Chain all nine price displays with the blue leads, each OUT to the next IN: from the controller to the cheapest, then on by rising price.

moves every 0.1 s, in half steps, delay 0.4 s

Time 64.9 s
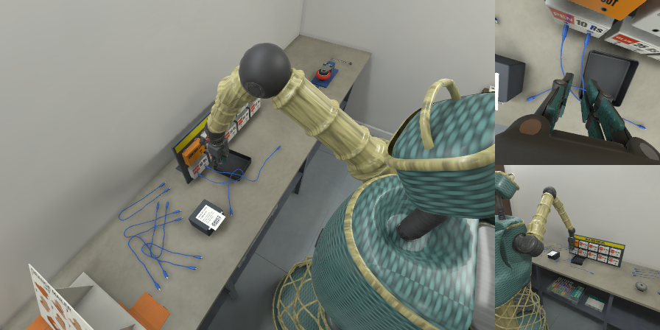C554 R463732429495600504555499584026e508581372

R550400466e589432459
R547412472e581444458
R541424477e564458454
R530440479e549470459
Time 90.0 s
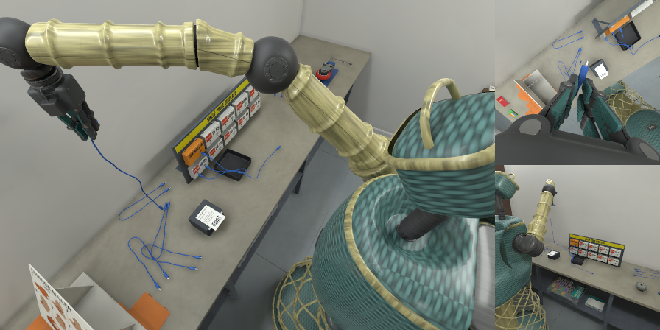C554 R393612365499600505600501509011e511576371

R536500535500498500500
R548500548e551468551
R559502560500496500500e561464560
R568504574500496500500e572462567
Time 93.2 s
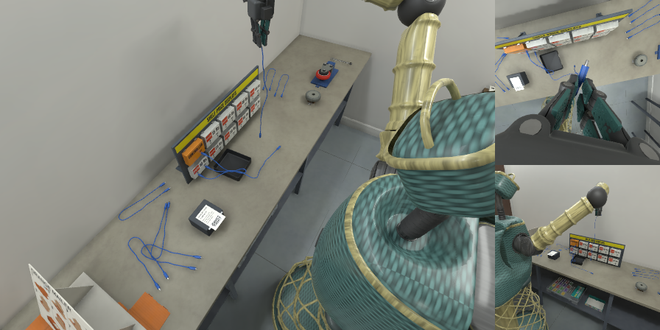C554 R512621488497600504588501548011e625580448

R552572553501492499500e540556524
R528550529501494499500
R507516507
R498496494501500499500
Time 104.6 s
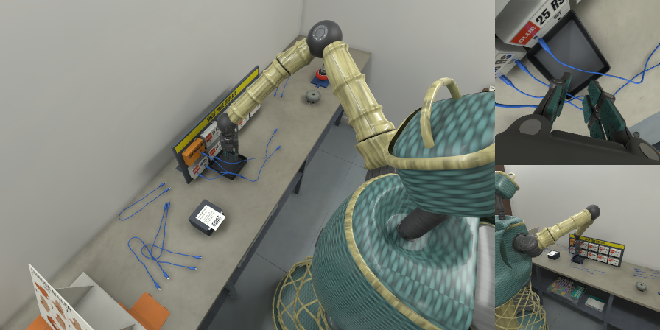C554 R474744444500600503600500496032e563609459

R507542496499524501500e480514499
R503532497e484512500
R501520499e490508501
Re494506500
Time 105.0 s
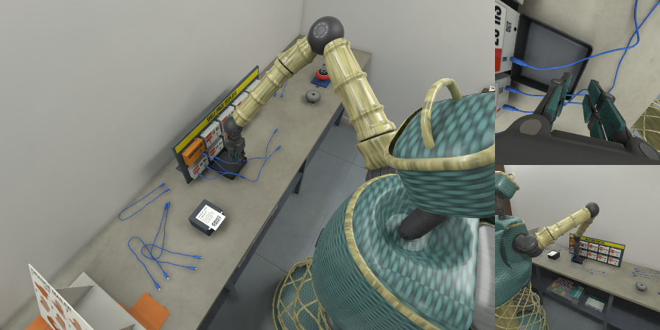C554 R481748441500600500587500451032e563605457

hold
hold
R500500500
hold
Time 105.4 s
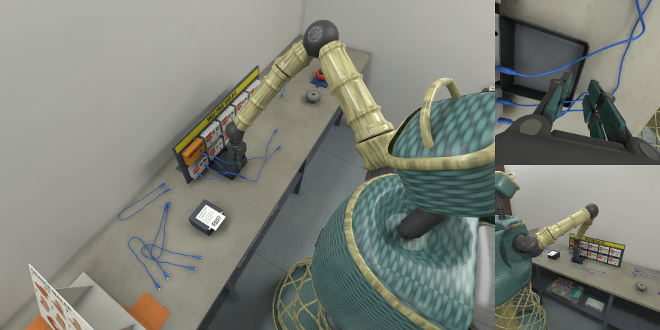C554 R481755441499600500584500445032e560607457

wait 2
R499506499500500500494
R499516496
R499530496
R499538496e477522501
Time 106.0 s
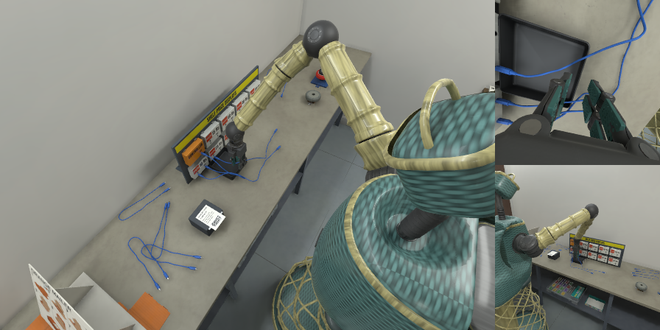C554 R481755441499600500584500445032e560608457

R500540497e479526503
R501536499e479522500
R501526499e487516501
R500514497e493510501
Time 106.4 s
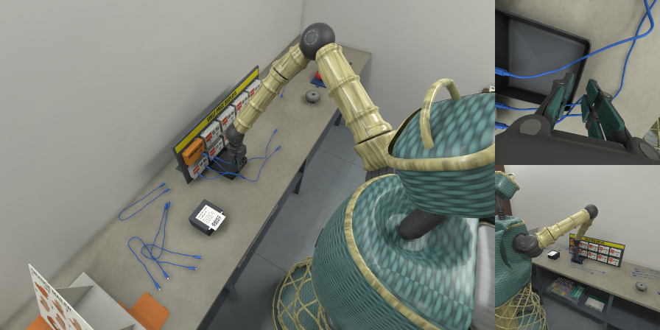C554 R481759440499600500584500445026e557610456

R499506499e497504500
Re497502500
hold
R500498500500500500474
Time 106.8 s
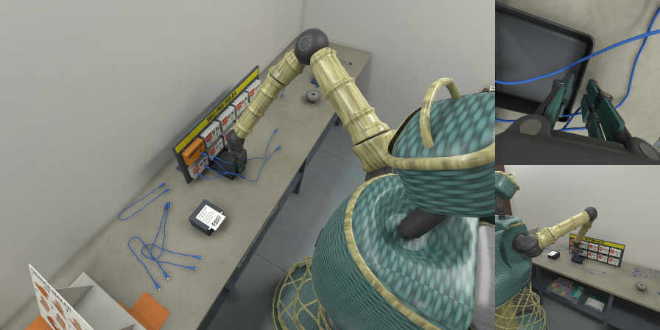C554 R481766440500600499584500445026e553614457

hold
hold
hold
hold
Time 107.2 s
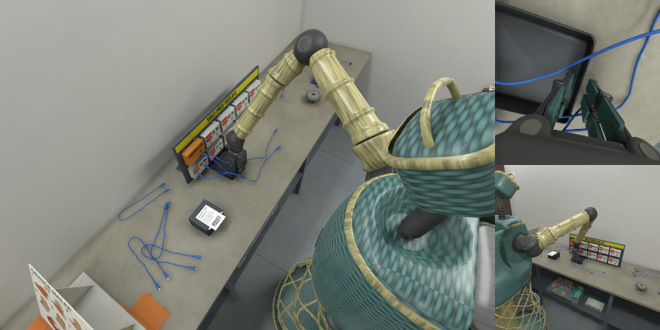C554 R481767440499600500584500445026e553615457

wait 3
R504500496
R510500494
R519500488
R532500482
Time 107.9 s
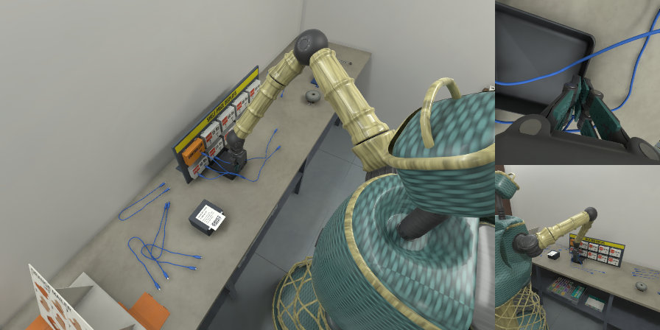C554 R481767440499600499584500445003e553615457

R538500480e511490501
R532500485e510490499
R526500487e506492498
R522500489e507490499
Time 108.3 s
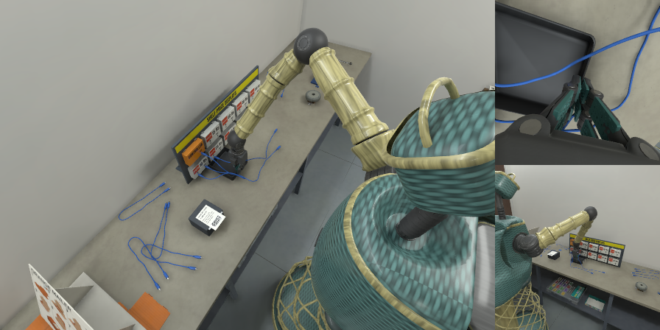C554 R483767439499600500583501445003e553613456

R516500491e501494499
R510500494e501496499
Re499500499
R501500499501500499520
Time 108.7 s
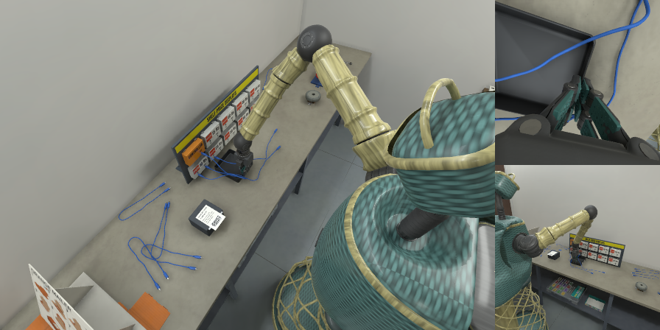C554 R490767436499600499584500445003e555611456

hold
hold
hold
hold
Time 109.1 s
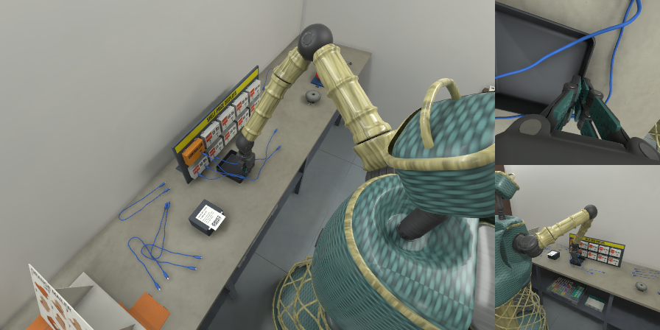C554 R491767435499600499584500445003e555610456

hold
R499490499
R499478499e517490504
R501460499e530480503
R501446499e535470501
R499434499e540464497
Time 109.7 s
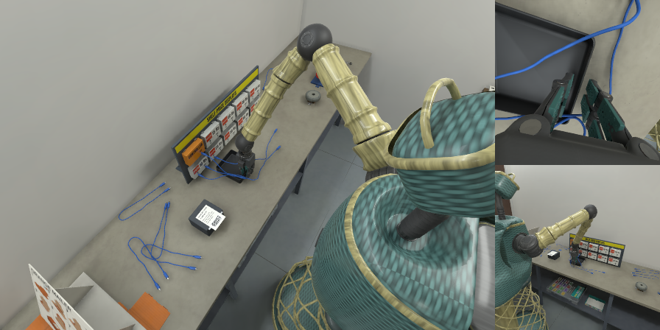C554 R491767435500600500584500445026e555610455

R499432499e543464497
R500442500
R500454500
R500470500
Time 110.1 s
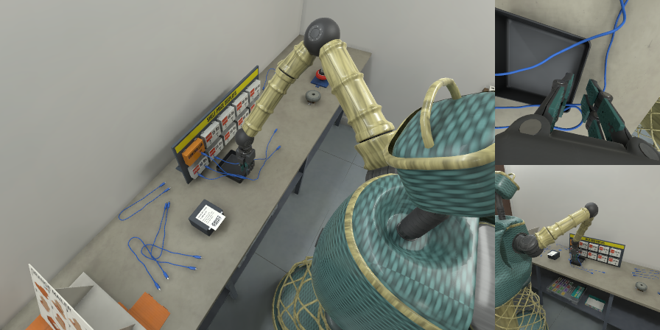C554 R492757435500600500584500445026e560606456

R499482499
R500492500
R500496500
hold
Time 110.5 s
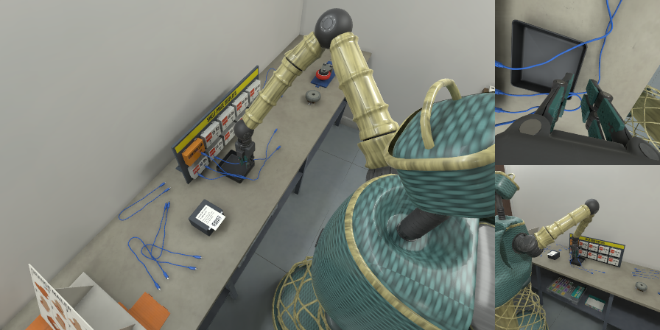C554 R492746435500600500584500445026e567599455

hold
R493502501500494500503
R484502506500484500503e498516510
R474504513501466499500e493526514
R465504518501450499500e492530515
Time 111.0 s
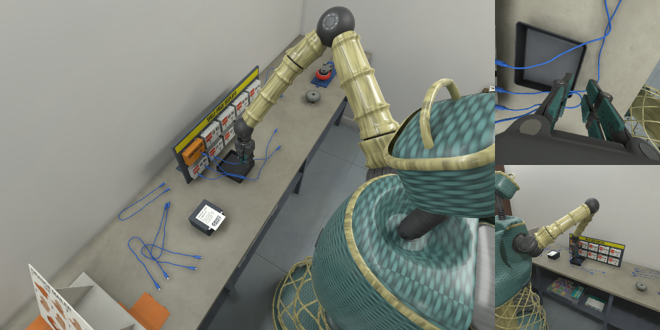C554 R491744435500600500584500445026e569597454

R462506517501438499500e489532515
R461504516503430500500e491532514
R461504516503426500500e491532514
R464504516503424500500e492530512
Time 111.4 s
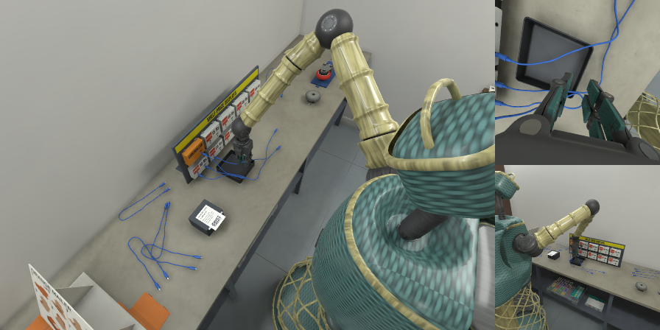C554 R488745437500600500590500457029e568600456

R464506516503424500500e492532512
R464506516503426503500e494530511
R464508516503426503500e494532511
R461512519503428503500e491534511
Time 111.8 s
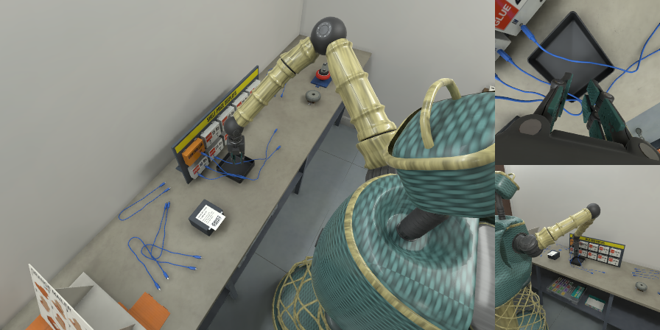C554 R480746441500600502600500506029e566607459

R455520521501436501500e482540510
R452528527501450501500e474542507
R456532526501472501500e470538502
R463530519
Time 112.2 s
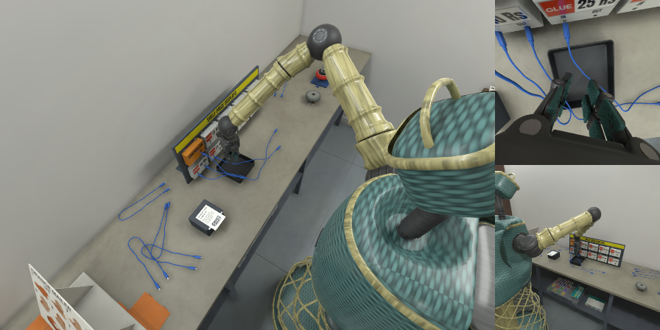C554 R472747444497600504582500558029e564614462

R475522514
R485514508
hold
hold
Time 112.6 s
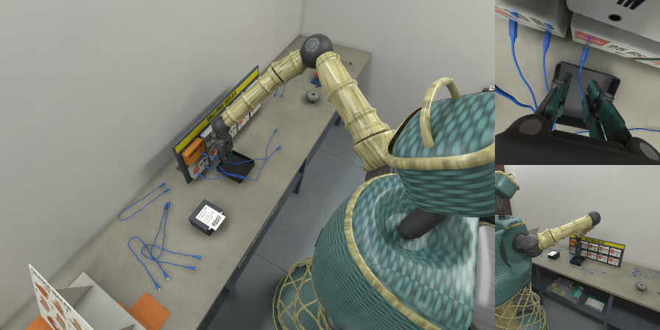C554 R462753450495600503555500583029e559623463

R500500500
hold
hold
hold
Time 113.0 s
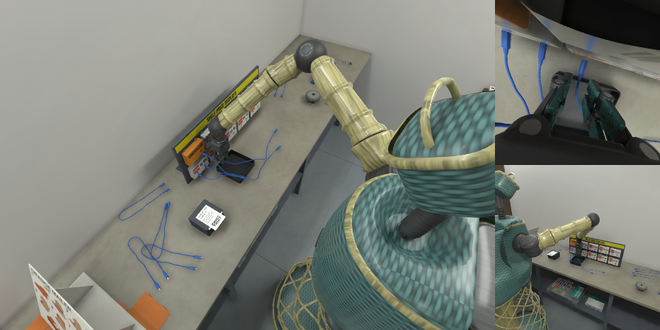C554 R459756452495600503555500583029e555626462

R494508500499498499495
R490518501497498497500
R490522504497500497500
R491518505497500497500
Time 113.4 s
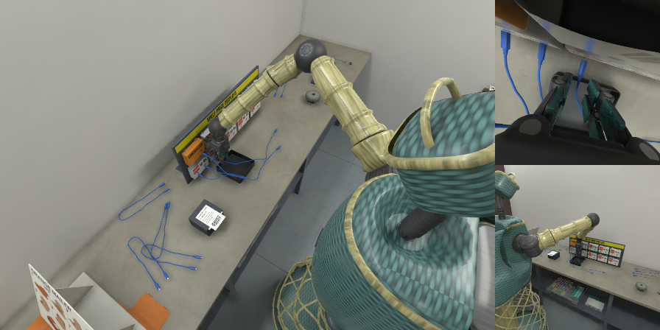C554 R459756452495600503555500583029e555626462

R497512503
R499506501
hold
hold
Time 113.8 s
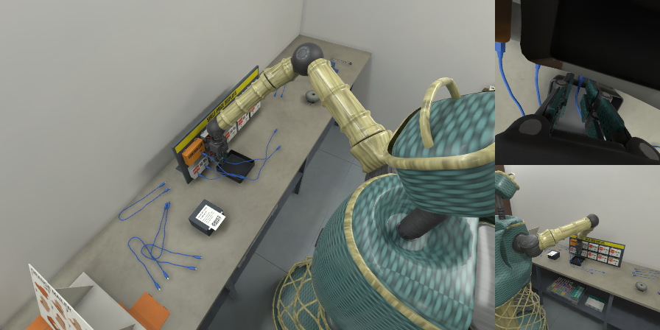C554 R457760453497600502555501584024e553629462

R501498499501500499476
hold
R499500499500500500500
R499500499
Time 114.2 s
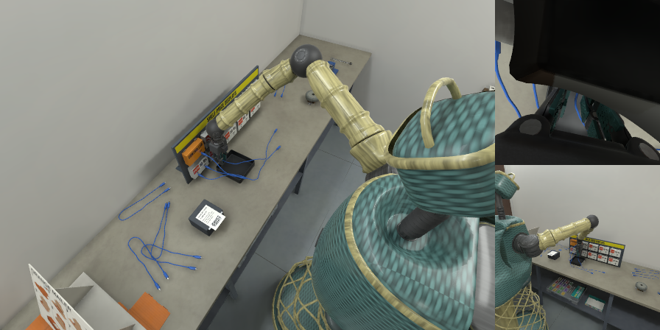C554 R456761453497600501555501584024e552630462

hold
R500502500503500503500e505502503
R500506500505500509500
R497508500505500509500
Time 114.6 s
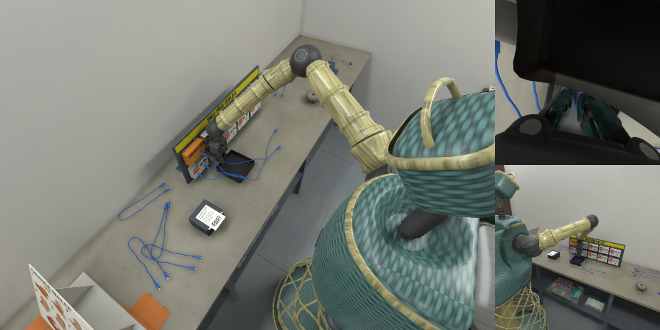C554 R457761453498600501555500584011e551630462

R497506500504500507500
R496506501504500504500
R494506502
R491504505
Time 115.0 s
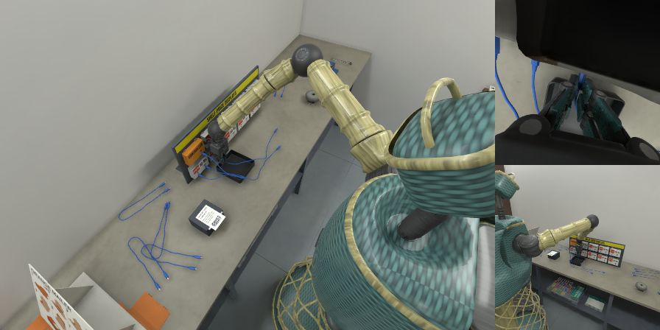C554 R457762453493600504555500584011e552630462

R488504508
R488502508
R488500508
R485500508
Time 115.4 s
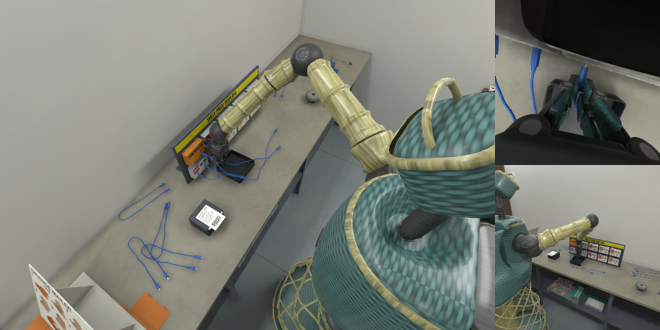C554 R456763453491599506555500584011e552629462

R485500508
hold
R488500508501500504500
hold
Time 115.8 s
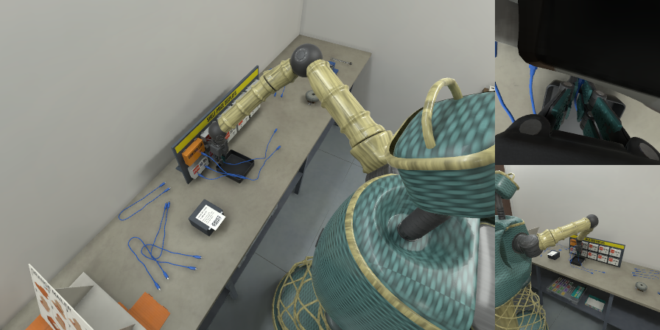C554 R456763454491599506555500584011e552630462

hold
R493500504
R496500501501500501515
R497500500
hold
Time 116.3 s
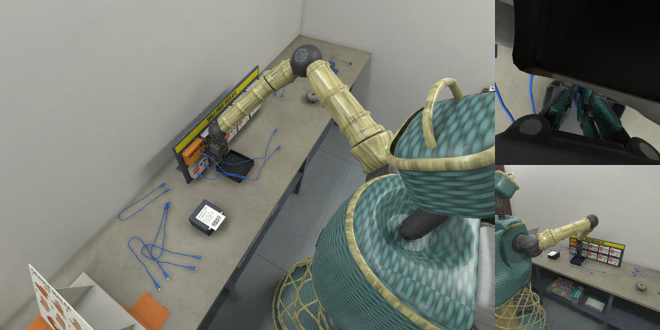C554 R455763454491599505555500584011e551630462

hold
hold
R503500500
R500500500
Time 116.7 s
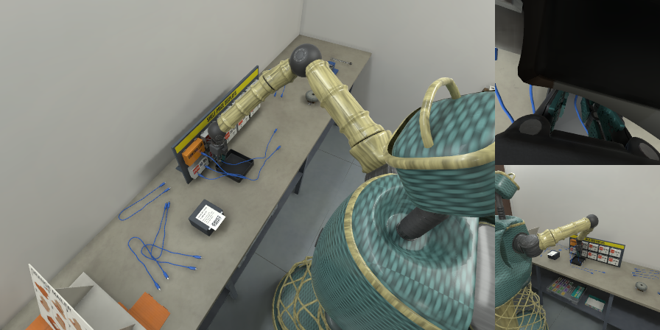C554 R455763454491599506555500584026e551629462

hold
hold
R504490496500500500508
R512480492e517488504
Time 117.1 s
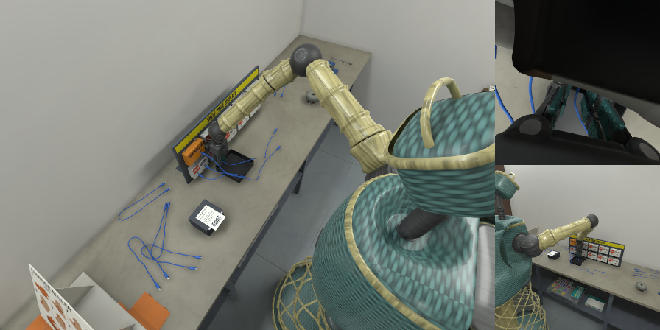C554 R455763455491599506555500584026e551629462

R522460486e528474505
R532444482500502500500e541458504
R548426479500508500500e556444503
R568422480500518500500e571438504
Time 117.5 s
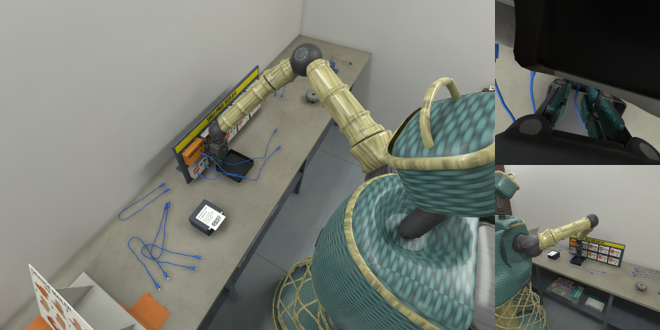C554 R456762454490599506555500584029e552629462

R584434492499536499500e576442505
R592452504499552499500e576452505
R592478517497562497500e571468504
R592498526497566497500e563480505
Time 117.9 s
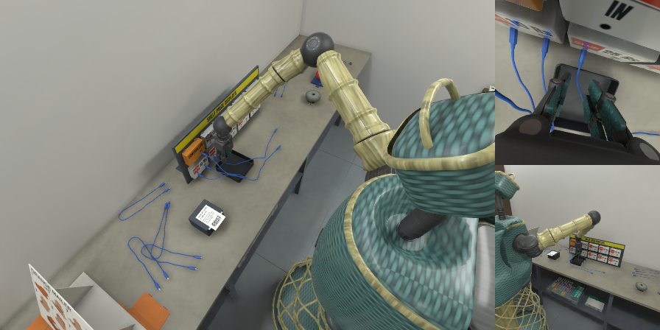C554 R464749450490599506558501581034e561620463

R587514532497568497500e555490508
R581520535497570497500e548496509
R577526536497570497500e542502508
R574530536499570499500e542506508
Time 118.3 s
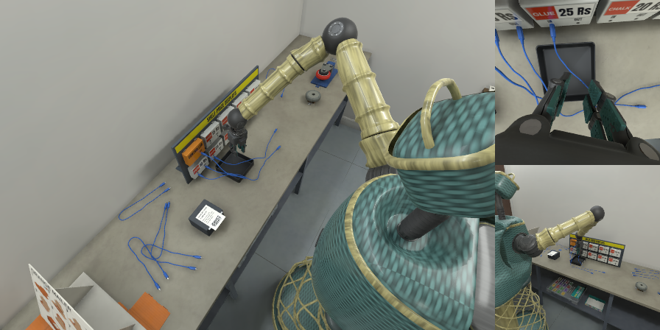C554 R483741452493599508585501553034e577610464

R574530536499568499500e546510510
R576530537499568499500e550512512
R577530539497566500500
R580532539499560501500
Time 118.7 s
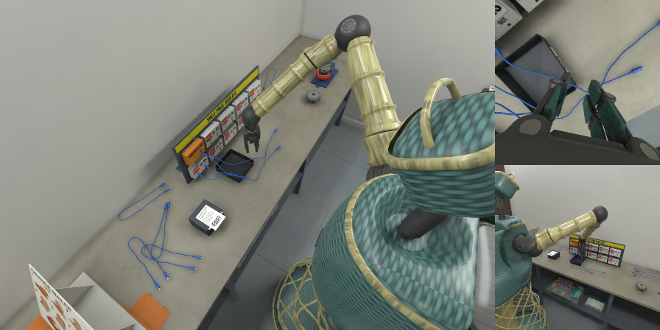C554 R501746459499600507600501505034e589609465

R574532536500550500500e555516508
R566526532500540500500
R556522528500526500500
R545518521501512499500
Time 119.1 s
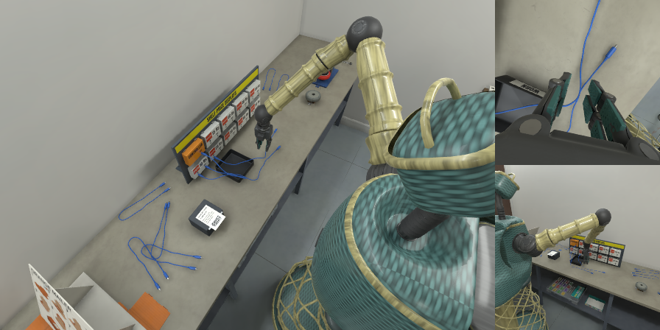C554 R517753467502600505590500456034e600611468

R532512515500504497500e524510503
R518506508
R508502503
hold
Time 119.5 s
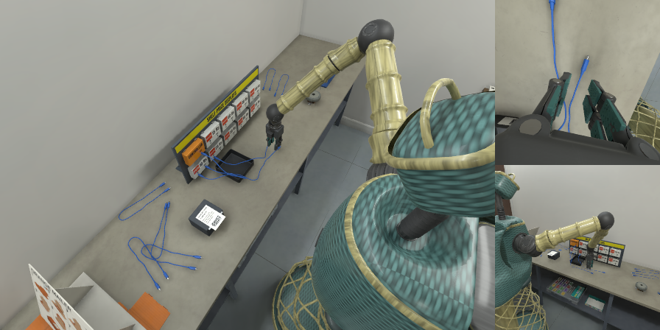C554 R530759474502600503576500435034e612615469

hold
hold
hold
R500506500501500501489
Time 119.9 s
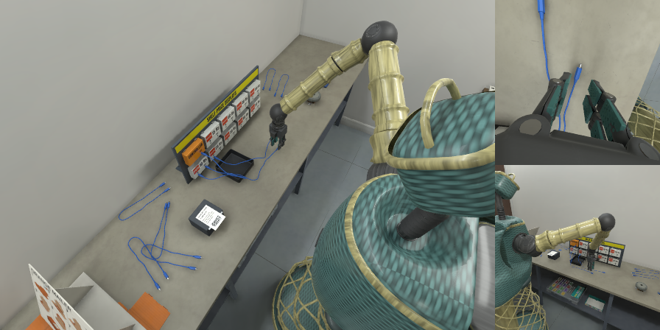C554 R534760476503600503575500434034e615616470

R497516500
R494530500500500500500
R494540500e474522510
R496542498e477524510
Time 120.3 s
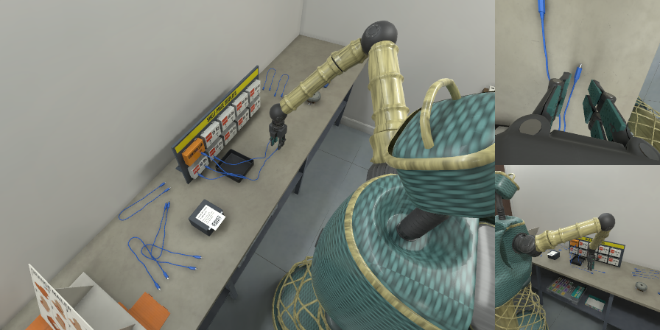C554 R534760476503600504575500434034e615616470

R497536500e480520507
R499524499
R500514497
R499508499
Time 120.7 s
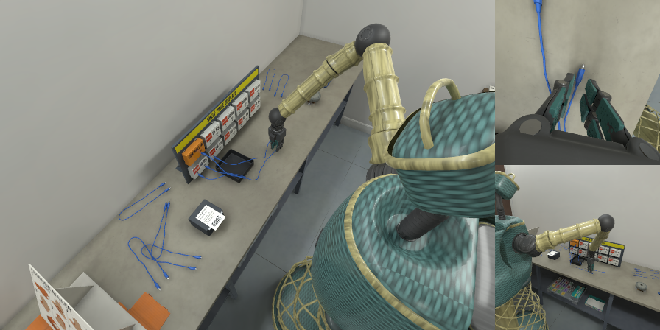C554 R533767476504600504575500434023e611619471

hold
R500504500
R500504500500500500490
R500504500500500500490
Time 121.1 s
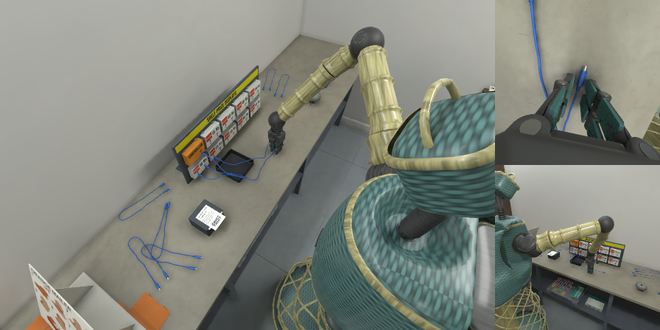C554 R533772476503600504575500434023e607622472

R500504500500500500490
R499504499501500499488
hold
hold
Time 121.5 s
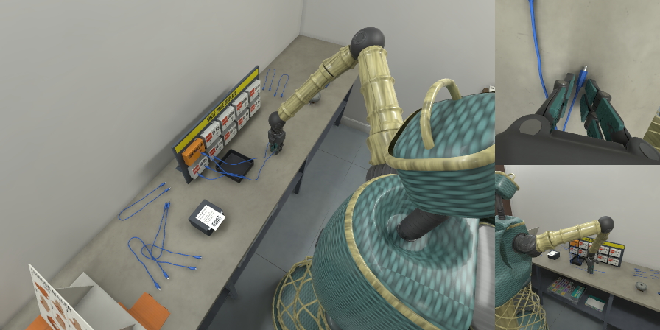C554 R533772476503600503575500434017e608622472

hold
hold
R501494499
R501480499
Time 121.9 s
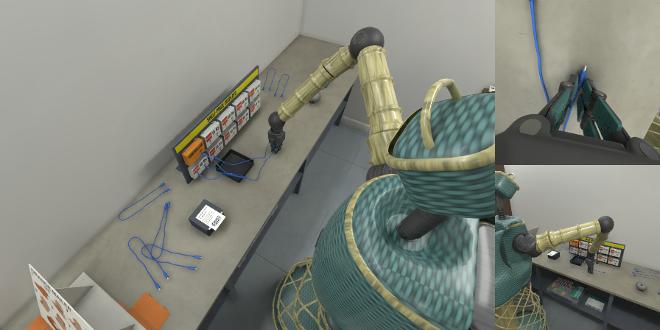C554 R533773476503600504575500434011e607622472

R497454497500496500500e526480493
R489434494500490500500e532472491
R471424485500474500500e518466487
R453422477499456499500e499468487
R438432469499444499500e479472489
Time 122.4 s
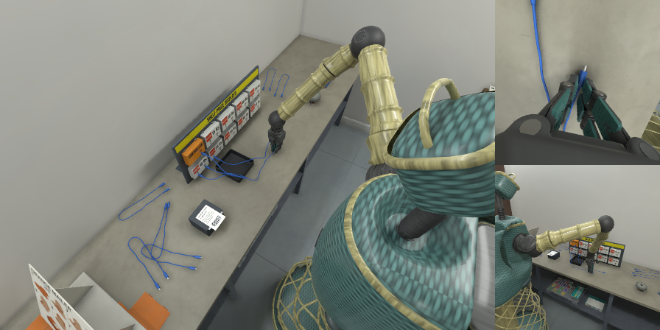C554 R533770476503600504575500434011e608621472

R430444466499440499500e464478492
R429458464500436500500e458486495
R427464466499434501500e458490495
R429470464499434501500e456496496
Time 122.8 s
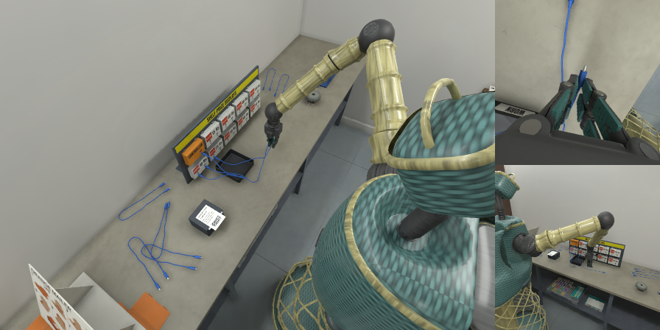C554 R526754472502600504589500454011e612615469

R429472464500432500500e455498497
R427474463500432500500e452500497
R424472463497434500500e451500496
R424472463497436500500e449502494
